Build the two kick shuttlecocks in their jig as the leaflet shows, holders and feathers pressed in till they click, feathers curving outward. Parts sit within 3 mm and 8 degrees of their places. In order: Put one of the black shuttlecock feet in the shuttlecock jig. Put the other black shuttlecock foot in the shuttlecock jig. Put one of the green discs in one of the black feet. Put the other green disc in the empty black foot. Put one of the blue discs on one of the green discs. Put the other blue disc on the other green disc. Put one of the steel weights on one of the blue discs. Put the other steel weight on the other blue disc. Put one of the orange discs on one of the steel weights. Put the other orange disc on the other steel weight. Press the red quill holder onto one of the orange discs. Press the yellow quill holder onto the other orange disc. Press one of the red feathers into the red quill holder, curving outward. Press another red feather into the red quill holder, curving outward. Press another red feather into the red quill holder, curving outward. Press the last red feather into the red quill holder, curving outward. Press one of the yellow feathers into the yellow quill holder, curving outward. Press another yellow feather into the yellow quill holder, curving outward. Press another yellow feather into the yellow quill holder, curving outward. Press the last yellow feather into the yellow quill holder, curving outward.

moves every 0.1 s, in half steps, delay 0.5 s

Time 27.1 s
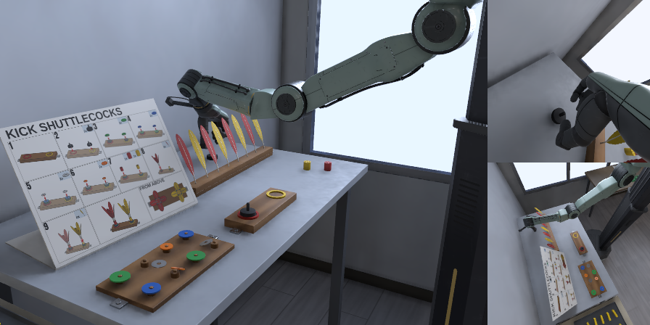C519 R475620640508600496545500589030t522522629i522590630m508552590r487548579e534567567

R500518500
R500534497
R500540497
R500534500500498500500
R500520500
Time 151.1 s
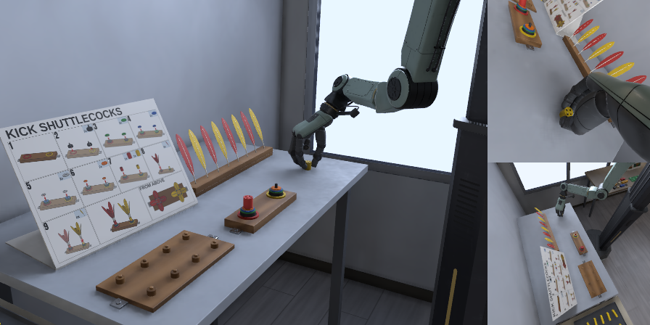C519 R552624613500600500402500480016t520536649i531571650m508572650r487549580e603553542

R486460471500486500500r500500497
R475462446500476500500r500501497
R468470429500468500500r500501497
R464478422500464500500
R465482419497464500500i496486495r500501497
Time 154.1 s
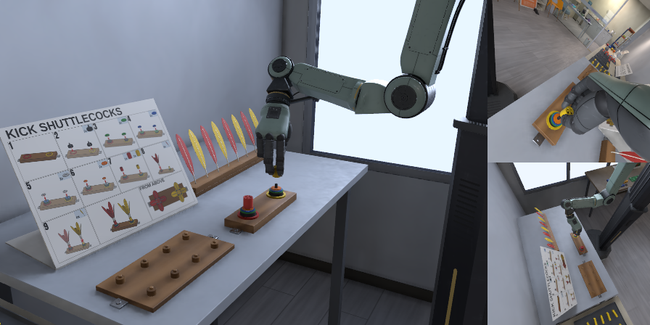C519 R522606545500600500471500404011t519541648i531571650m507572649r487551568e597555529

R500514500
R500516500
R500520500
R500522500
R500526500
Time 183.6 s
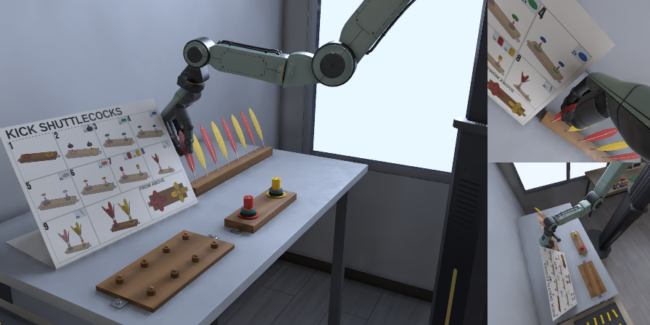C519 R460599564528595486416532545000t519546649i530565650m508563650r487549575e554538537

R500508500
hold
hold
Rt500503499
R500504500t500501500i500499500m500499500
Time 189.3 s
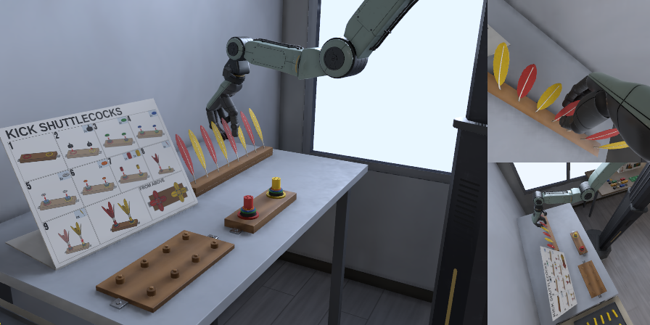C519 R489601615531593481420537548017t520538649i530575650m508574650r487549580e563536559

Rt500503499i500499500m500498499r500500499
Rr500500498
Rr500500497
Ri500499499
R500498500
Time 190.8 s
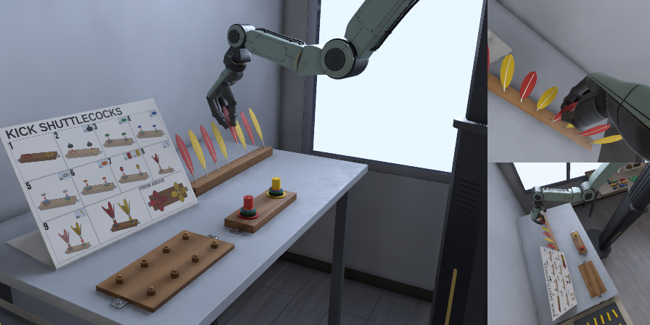C519 R490590614531593482420536548000t520547649i531566650m508565650r487549577e564537558

R488502397497496500500
R488502397498498501500
R488500397498498501500
R487500395498498501500
R487500395498498501500
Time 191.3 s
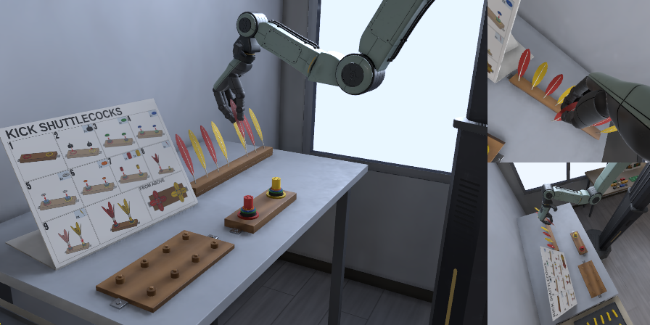C519 R495583592529594482419534547000t520547649i531566650m508565650r487549576e572545546

R488500397497498502500
R488500397497498502500
R488498400500498503500
R489500398500496503500
R493500400
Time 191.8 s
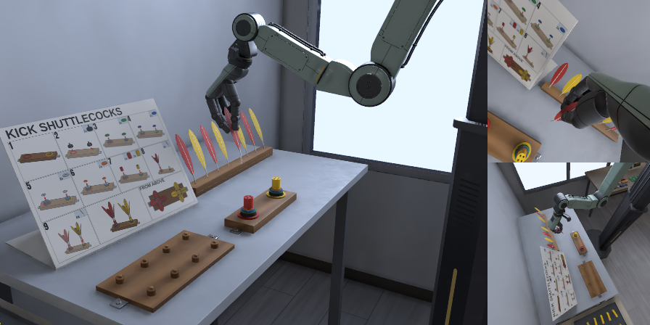C519 R491583560529594483417533545000t520547649i531566650m508565650r487549577e577550532

R505502416
R521504437498500501500
R531506457
R530504473
R519502486
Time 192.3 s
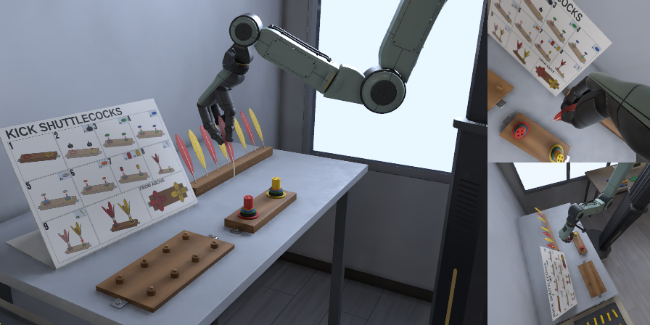C519 R488583535527595484415531543000t520547649i531566650m508565650r487549577e579551525

hold
hold
hold
R500500500
hold
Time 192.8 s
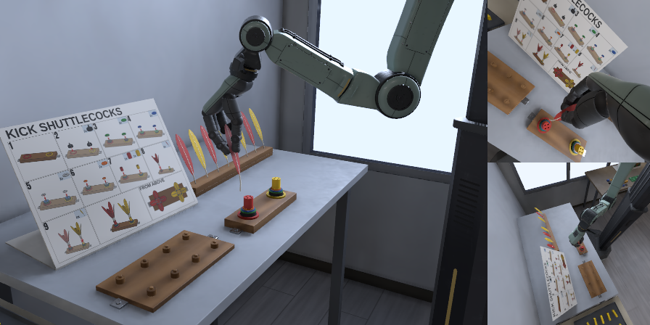C519 R493584518526595483415531543000t520547649i531566650m508565650r487549577e586553520

R500500500500498500500
R499502498503498498500
R498502497508498497500
R498502494511496494500
R498502494511496494500
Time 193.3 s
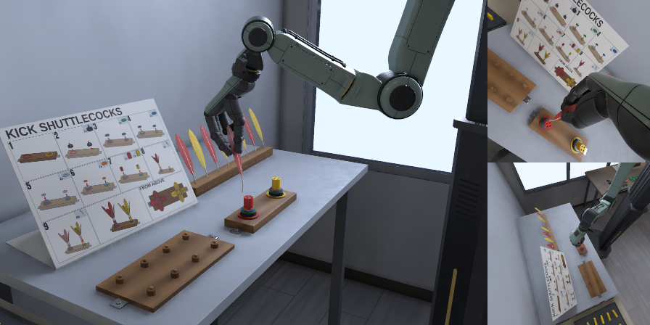C519 R494584518526595483415531543000t520547649i531566650m508565650r487549577e586553520

hold
hold
hold
R505504496
R508508494
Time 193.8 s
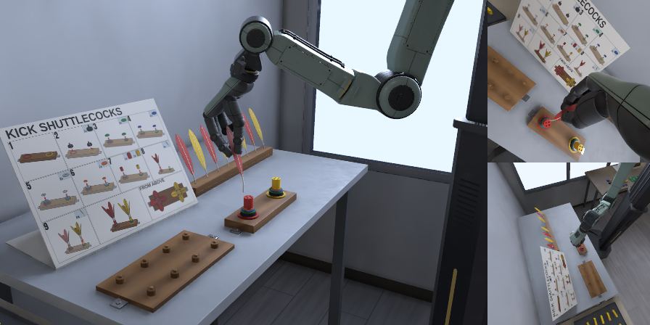C519 R494585517529595488415531542000t520547649i531566650m508565650r487549577e585553519

R506508495
R502506499
R500506503
R501508504
R501512502
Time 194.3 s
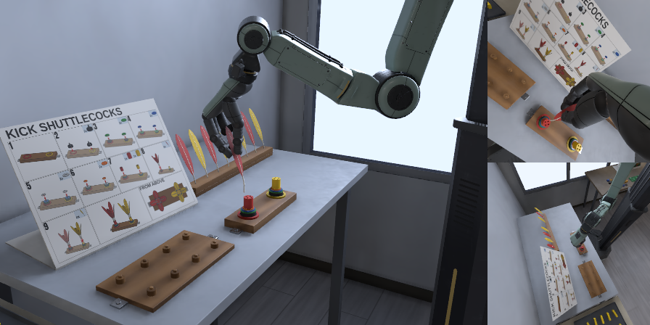C519 R494585517530595491415531543000t520547649i531566650m508565650r487549577e584553519

R502514499
hold
R500502500
hold
hold
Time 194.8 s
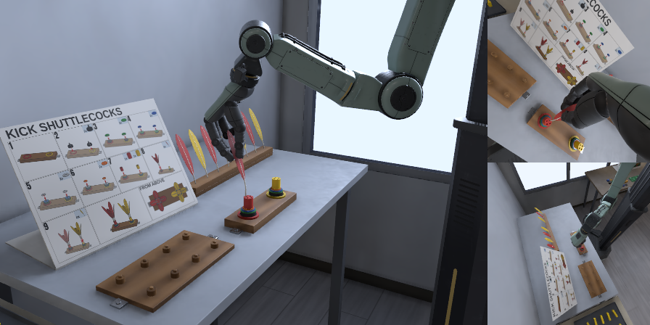C519 R495587517530595491415531543000t520547649i531566650m508565650r487549576e586553519

R500500500502498499500t502506498i499498499m499498498r500500499
R500500497t503515495i498493498m499493497r500501498
R500500497502500499500t504525489i497488495m499488494r500500497
Rt504530486i497485494m499486492r500500497
Rr500500497
Rr500501497
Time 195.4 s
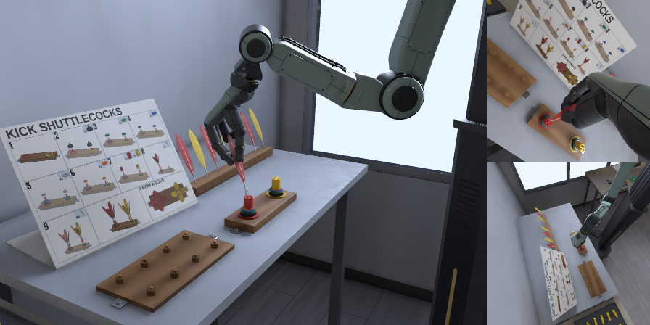C519 R495589517530595491415531543000t520547649i531566650m508565650r487549577e586553519

Rm498486493r500501497
Rr500501497
hold
Rr500501498
hold
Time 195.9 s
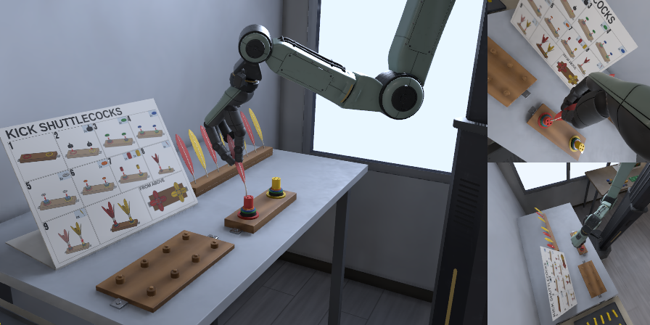C519 R495589516531595492415531542000t520550648i531565650m509564649r487549572e586553519

R502502499500498503500
R506504498501498504500
R508510497501498504500
R506516495
R508524497
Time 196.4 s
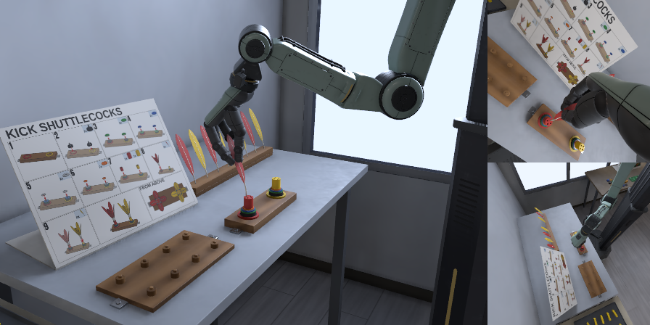C519 R495589516531595492415531542000t521550648i531565650m510563649r487551568e586553519

R509530496
R509528496
hold
hold
R510518500
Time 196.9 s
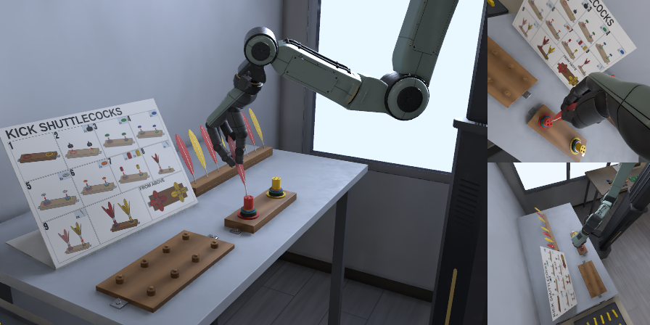C519 R495590516527596493413528541000t521550648i531565650m510563649r487551568e589553519

R507510500
R503504500
R501498502500500497500
R501496502
R498494501
hold
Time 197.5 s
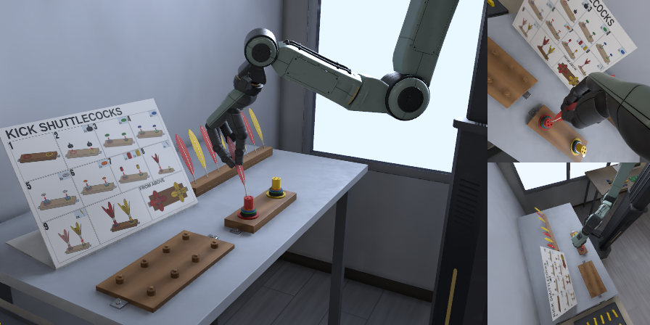C519 R495590516527596493413528541000t521550648i531565649m510563649r487551568e589554519

hold
R501500502
hold
hold
R500502500
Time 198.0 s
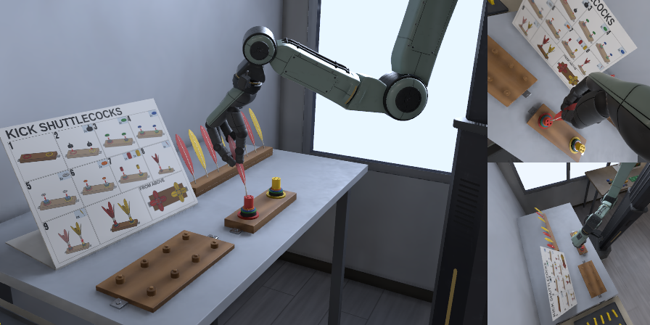C519 R495590516529596493414529541000t521550648i531565650m510563649r487551568e588553519

R500504500
R500504500
R502506499501500502500
hold
hold
Rt502522491i498489496m497489495
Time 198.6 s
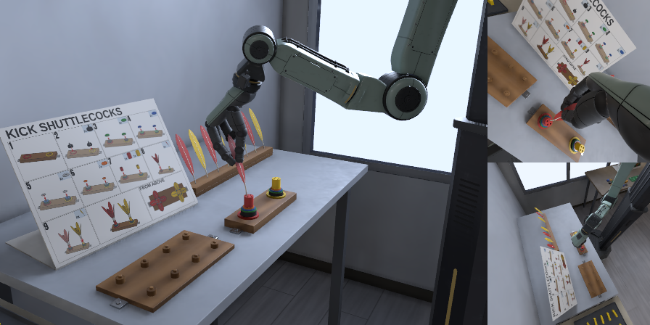C519 R495589516529596493414529541000t521550648i531565650m510563649r487551568e588553519

Rt500508498i499496499m499496499
R502504499499500498500t500499500i499500500m501500500
Ri500501500m501501500
Rt500500499
Rt500500499i500501499m500501499
Rt500498499i500503499m500503499
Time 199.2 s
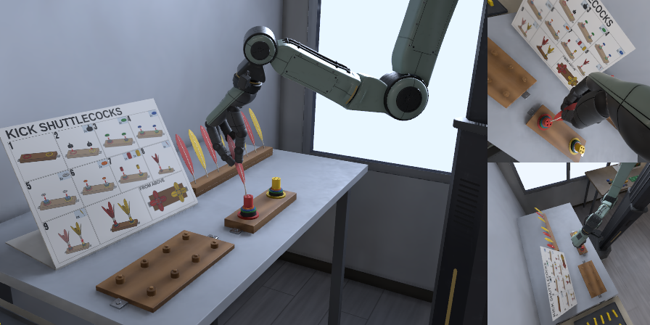C519 R495590516528596493413528541000t521549648i531565650m509564650r487551568e588553519

Rt500493500i500508500m500509500r500499503
Rt499489501i500510501m499511501r500498507
Rt499488501i500511501m498511501r500497508
Rt499493500i500506500r500499507
Ri500502500r500500505
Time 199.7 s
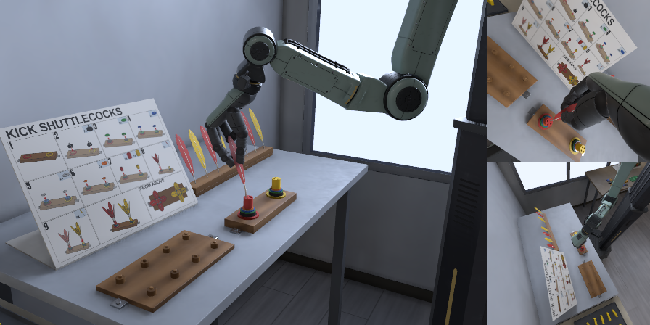C519 R495590516528596493414529541000t521547648i531566650m511565650r487551568e588553519

Rt500499500
Rr500500502
hold
hold
hold
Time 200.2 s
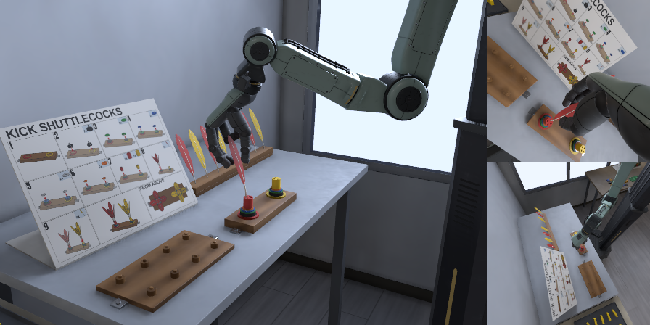C519 R495590516528596493414529541026t520534648i531579650m509579650r487548576e588553519

hold
R498498501501500502500
R494484505502500506500
R489466508504500509500
R481444511508500514500
R476428518509498518500
R477430539508498517500
R479442563505500514500
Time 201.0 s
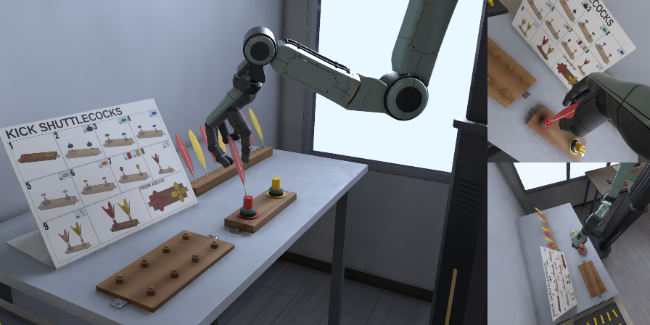C519 R495589516527596494413527541028t520533648i531579650m509580650r487549580e588553519

R490470584502502506500
R501496599499502498500
R503508602496504495500
R503508602495504494500
R505508601496502495500
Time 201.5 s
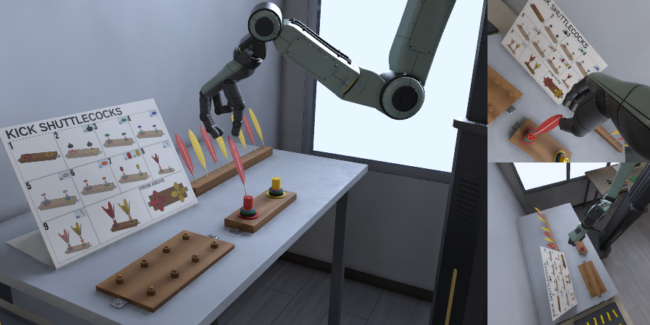C519 R489573524513599500410512542028t520533648i531579650m509580650r487549580e586553519

R506508602496502495500
R506508602496504495500
R505506604498504494500
R505508604498502494500
R503508602496502495500
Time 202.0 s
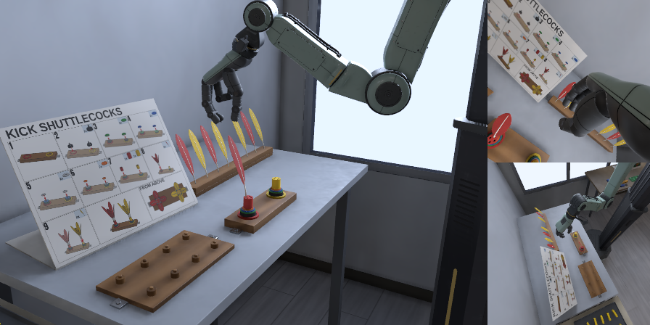C519 R489572551515599496411515544028t520533648i531579650m509580650r487549580e583552526

R505508601496504495500
R505506601499504496500
R505506601499502496500
R505508601496502495500
R505508601496502495500
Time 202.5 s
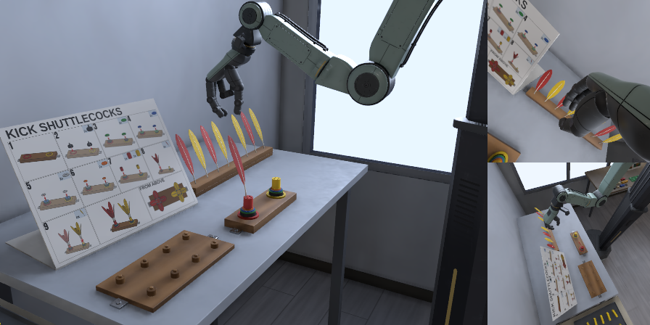C519 R490575582521597491414523545028t520533648i531579650m509580650r487549580e575548540

R505508604498502494500
R503508602499504496500
R505506601498504497500
R506506595498502497500
R505508591499502496500
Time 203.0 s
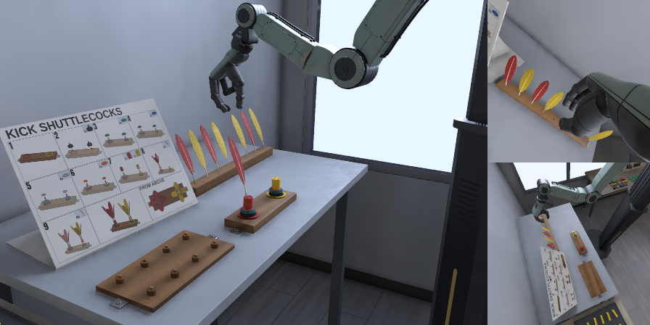C519 R492577607526596487416529546028t520533648i531579650m509580650r487549580e569542552

R511522572500502497500
R517538547499502498500
R523552518
R526556495
R529560481
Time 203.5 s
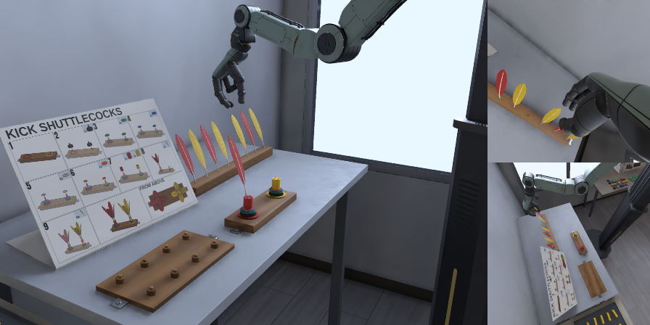C519 R494579635530594482419535547028t520533648i531579650m509580650r487549580e561528571

R527558480
R524550485
R517538490
R511522494
hold
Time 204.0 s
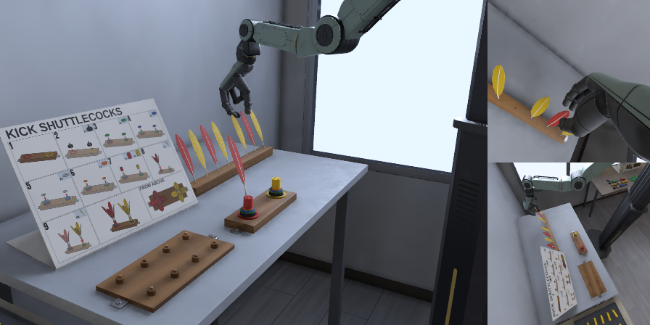C519 R500591642532593480420537547028t520533648i531579650m509580650r487549580e562523578

hold
Ri500499500m500498500
Rt500504500i500495500m500495500
Ri500495500m500494500
Rt500504500i500495500m500494500
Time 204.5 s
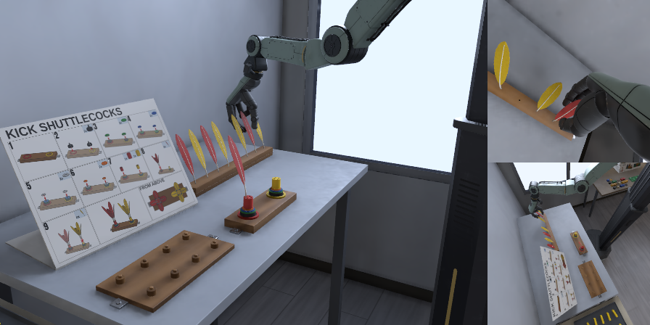C519 R504602639532593481420537547028t520533648i531579650m509580650r487549580e567530574

Rt500504500i500495500m500494500
Ri500495500m500494500
Rt500504500i500494500m500494500
Rt500504500i500494500m500494500
Rt500504500i500494499m500494499
Rt499504500i500495499
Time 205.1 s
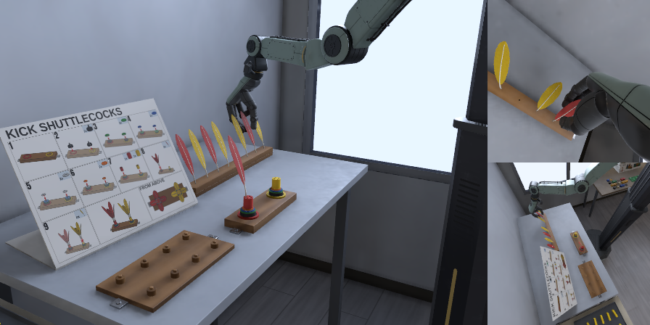C519 R504602639532593481420537547018t520537648i531574650m509574650r487549580e567530574

Rt499504500i500497500
Rt499500500i499500500
Rt500502499m499498499r500500499
Rr500500497
Rt501503499i500498500
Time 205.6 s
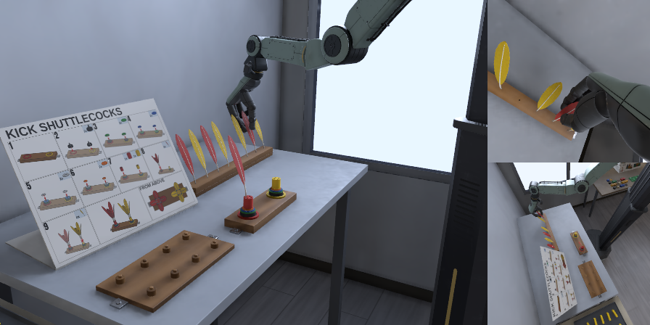C519 R504602639532593481420537547003t520542649i531565650m509564650r487549580e567530574

Rm500498500r500500497
R500486500
R500466500
R503450498
R511440492
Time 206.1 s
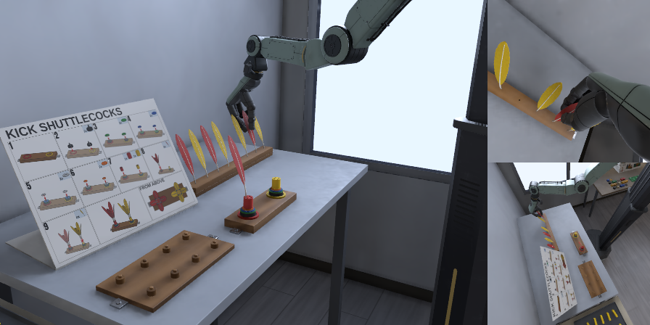C519 R504602639532593481420537547000t519544648i530564650m508562649r487549578e567530574

R524442475500498500500
R538450457500494500500
R526468434499486498500
R496484414498474497500
R473496400498468497500
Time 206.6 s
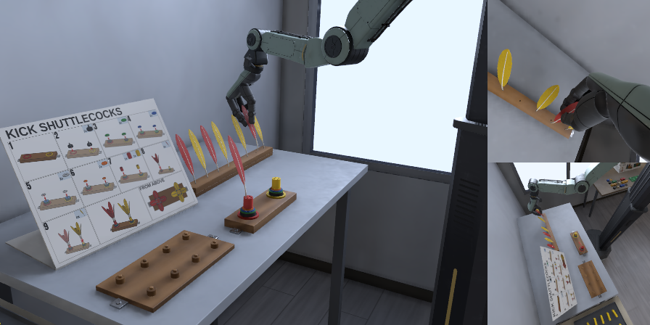C519 R505595639531593481420536547000t520544648i531563650m508561650r487549576e567531573

R464502397497466500500
R465502399497466500500
R469500401497466500500
R469500401497466500500
R468502399497466500500
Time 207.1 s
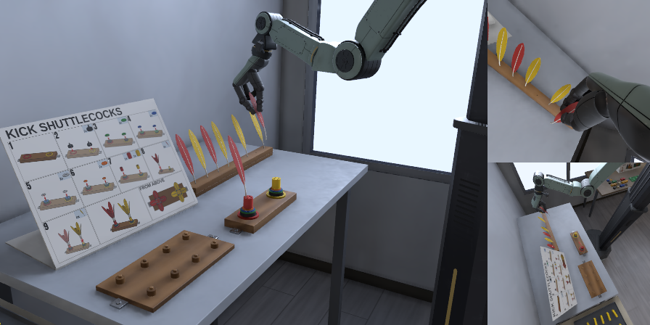C519 R510584625533593486415536538000t520544648i531563650m508561650r487549575e573539563

R465500396497466500500
R465500396497466500500
R466500401497468500500
R469500401497468500500
R469500401498466501500
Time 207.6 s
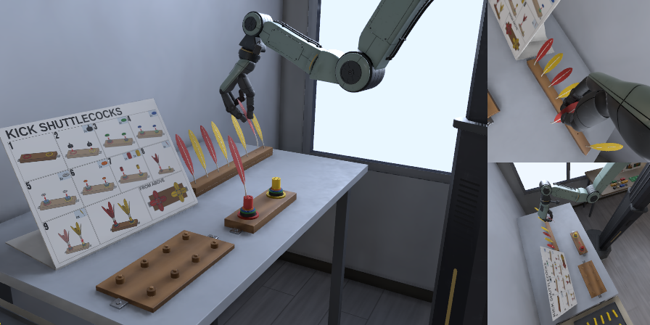C519 R501584598536593497407536509000t520544648i531563650m508561650r487549575e573544550

R468500399497466502500
R468500399496468501500
R469500401497468500500
R469500401498466501500
R469500401498466501500
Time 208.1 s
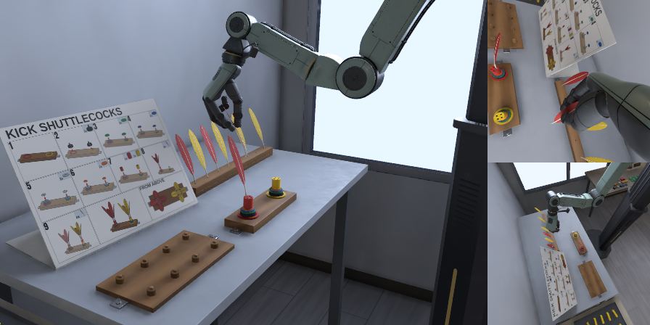C519 R492584570536593508409537479000t520544648i531563650m508561650r487549575e570546540

R470500403498468501500
R473500403498468501500
R489498408497466502500
R513498420497464502500
R543500433497466500500
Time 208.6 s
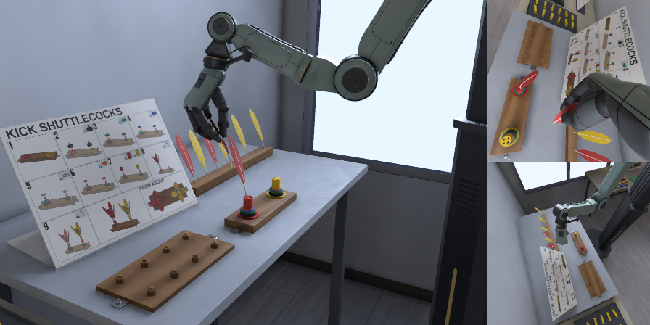C519 R483584543531593518421536450000t520544648i531563650m508561650r487549575e565545532

R564500445497470500500
R569502456498476501500
R563504464500484500500
R549506471499490498500
R537506480
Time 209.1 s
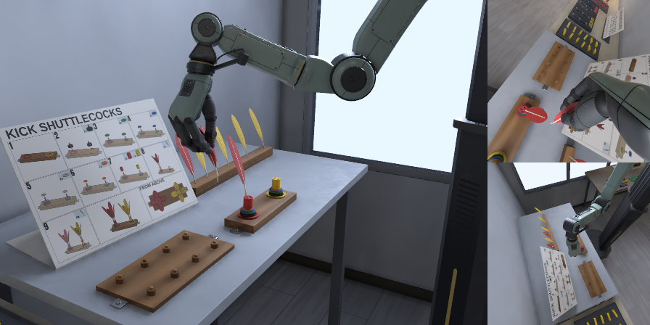C519 R478584517523594526442535427000t520544648i531563650m508561650r487549575e561544523

R523504488
R511502494
hold
hold
hold
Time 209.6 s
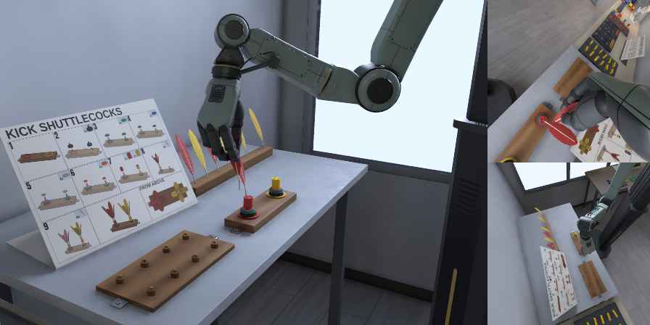C519 R495584505516594530458534416000t520544648i531563650m508561650r487549575e574549519

R502508499
R502514496
R502512496t499503499
R499506498
R498506501
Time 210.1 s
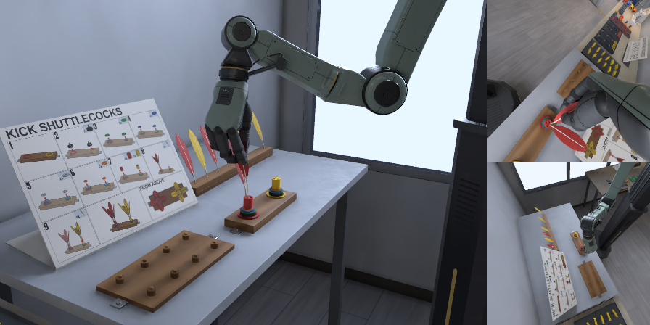C519 R498585504517594530458534416000t520544648i531563650m508561650r487549575e577550519

R498508501
R500512500
R502514499
R503510500
hold
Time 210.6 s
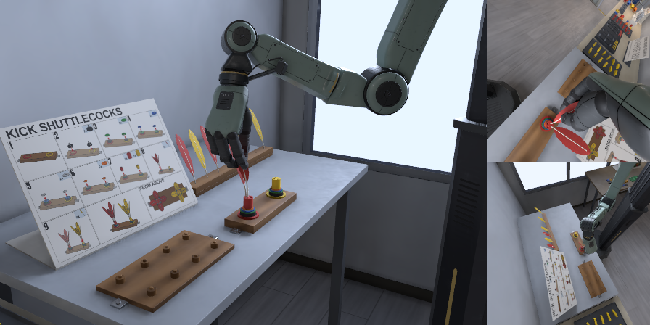C519 R498587503517594530458534416000t519544648i531563650m508561650r487549575e577551519

hold
hold
hold
R501498502497498502500
R502496506494498502500t501510498i499496498m500496498
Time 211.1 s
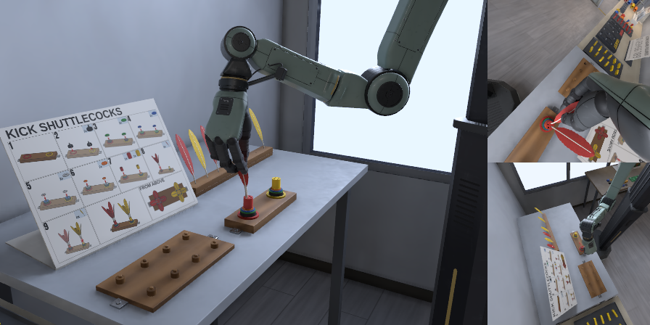C519 R498590503517594530458534416000t519544648i531563650m508561650r487549575e578551519

R503498508494498502500t502520493i498491496m499491495r500501498
R502498506494498502500t504529488i497486494m498486492r500501497
R502498503t504529487i496486493r500500497
Rm499485492r500501497
Ri496486494r500501497
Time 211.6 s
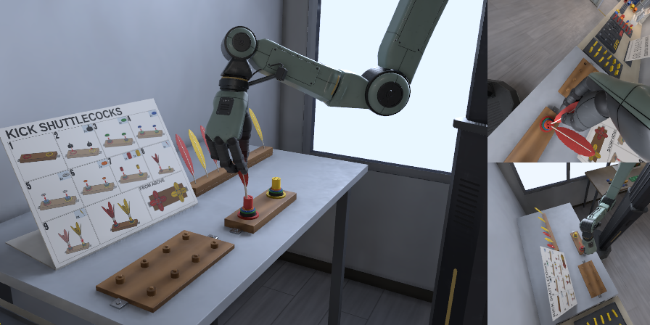C519 R498590503516594529458533415000t519544648i531563650m508561650r487549575e579551519

Rr500501497
Rt502528488i498485493m496486492r500501497
R500500500
hold
hold
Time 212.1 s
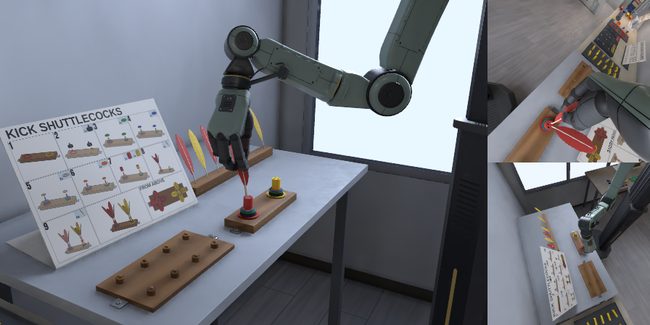C519 R498589504515596525459529413000t519547648i529562649m507561650r487550572e580551520

hold
R502500503497498502500
R505502506495496504500m504486492
R505510506
R505518506498498501500
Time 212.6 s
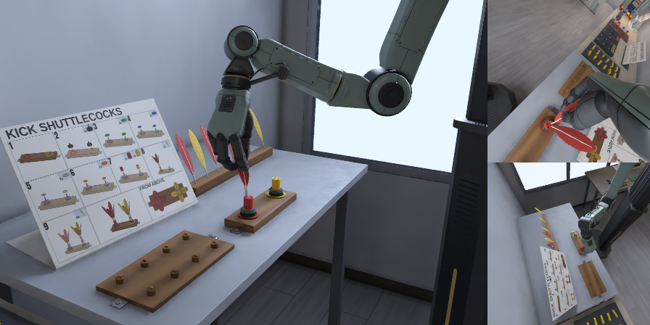C519 R498590504515596525459529414000t520546648i531562649m503560649r487551568e580551520

R505522506
R506528508t501528488
R504528509t503529487i496487494m501486492
hold
hold
